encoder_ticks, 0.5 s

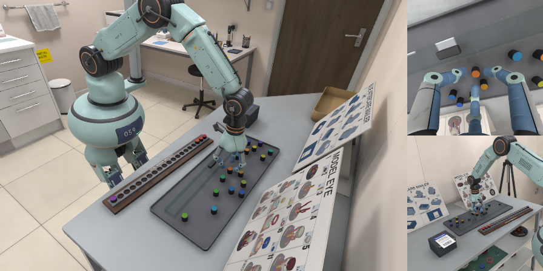R joints -3 46 85 0 43 -38, 560 35 47, -1 1 -100, 75 66 0, 36, tips 0 -26 146, 23 13 146, -23 13 146. Torso joints 300. Base. Camera 798 -527 604, -44 69 -58, 84 55 2
2010,2571,3020,2049,2537,1611,36,0,-26,146,23,13,146,-23,13,146,300,0,0,2048

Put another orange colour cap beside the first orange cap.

2009,2593,3013,2048,2520,1611,28,0,-22,146,20,11,146,-19,11,146,300,0,0,2048
